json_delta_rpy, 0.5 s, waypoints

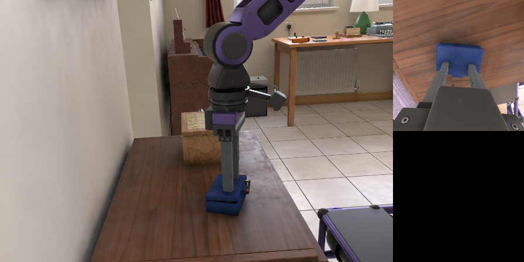R 590 124 811, -1 -1 -100, -35 -94 1, 38. Camera 664 710 1115, -2 -94 -33, -100 4 -5

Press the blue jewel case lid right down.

{"arm": {"position": {"x": -0.3, "y": 0.3, "z": -4.0}}}
